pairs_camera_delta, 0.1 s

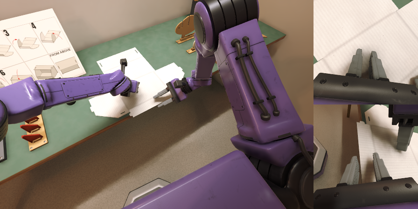R 9 -17 686, -81 44 39, -47 -88 2, 34. L -113 -84 729, 13 -5 99, 98 19 -12, 20. Camera 580, 0 -55 -83

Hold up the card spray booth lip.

R: position x=-4 y=-10 z=-3 rotation rx=-1.5 ry=+0.8 rz=-0.5 | L: position x=+2 y=+8 z=+8 rotation rx=-1.1 ry=+0.2 rz=+0.1 grip=+1
